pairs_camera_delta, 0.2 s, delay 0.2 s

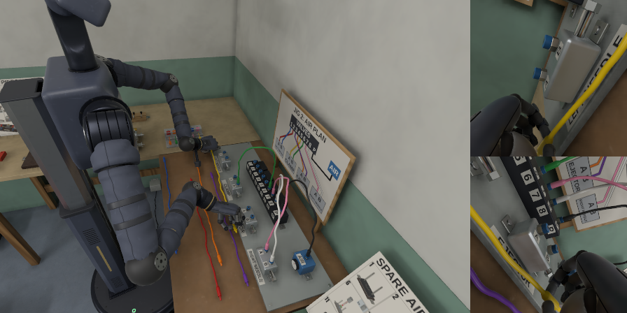R 2 273 928, 28 94 17, 95 -30 9, 0, tips 17 35 106, 19 56 108, 7 45 64, -10 43 57, -22 42 52. L -125 -30 1327, -4 24 97, -94 32 -12, 0, tips 17 -35 105, 19 -55 108, 7 -43 68, -10 -41 60, -21 -40 54. Base. Camera 843, 4 -78 -63

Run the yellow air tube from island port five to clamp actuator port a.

R: position x=-2 y=-20 z=-1 rotation rx=+16.2 ry=-1.7 rz=+4.2 grip=-1 thumb thumb_x=+3 thumb_y=+19 thumb_z=-12 index index_x=+3 index_y=-19 index_z=-14 middle middle_x=+0 middle_y=+0 middle_z=-1 ring ring_x=+0 ring_y=+0 ring_z=+0 little little_x=+1 little_y=+0 little_z=-1 | L: position x=+12 y=-21 z=-35 rotation rx=-15.9 ry=+3.1 rz=-4.0 thumb thumb_x=+2 thumb_y=-20 thumb_z=-11 index index_x=+4 index_y=+18 index_z=-13 middle middle_x=+0 middle_y=+0 middle_z=-4 ring ring_x=+0 ring_y=-1 ring_z=-3 little little_x=+0 little_y=-2 little_z=-3
